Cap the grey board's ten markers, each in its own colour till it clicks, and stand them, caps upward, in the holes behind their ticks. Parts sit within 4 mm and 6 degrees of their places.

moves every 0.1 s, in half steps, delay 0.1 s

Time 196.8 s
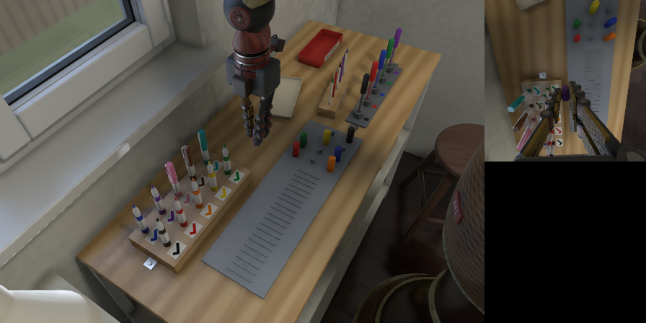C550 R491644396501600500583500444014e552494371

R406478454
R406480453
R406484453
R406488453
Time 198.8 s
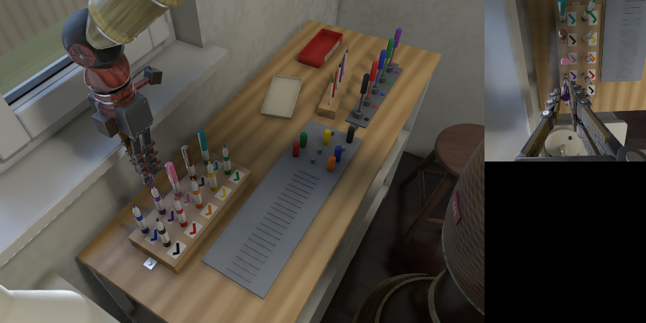C550 R441641372500600500583500444014e531516358

R503506501
R504528500
R505548502
R503550501
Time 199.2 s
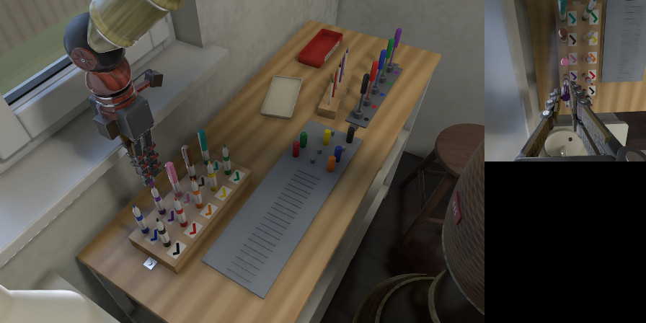C550 R442644372500600500583500444014e530518358

R503542501
R504530500
R505518502
R503508501
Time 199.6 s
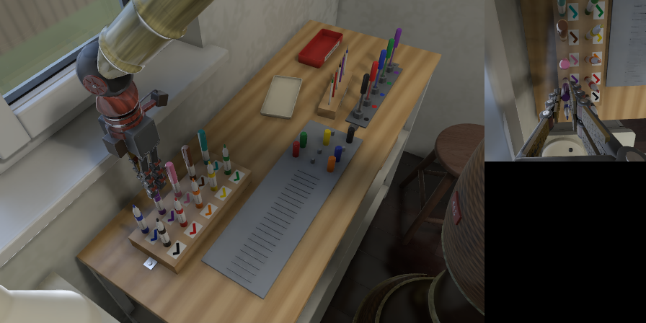C550 R441655372500600500583500444014e527524358

R504506500
R504498500
R503492501
hold
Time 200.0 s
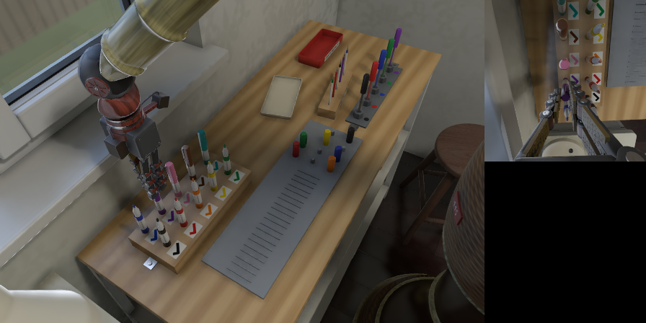C550 R442655372500600500583500444014e527525358

hold
R505492502
hold
hold
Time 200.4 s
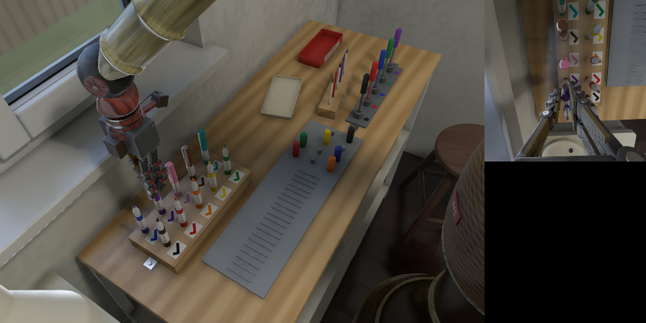C550 R442654372500600500583500444014e528524358

R503498501500500500513
hold
hold
hold
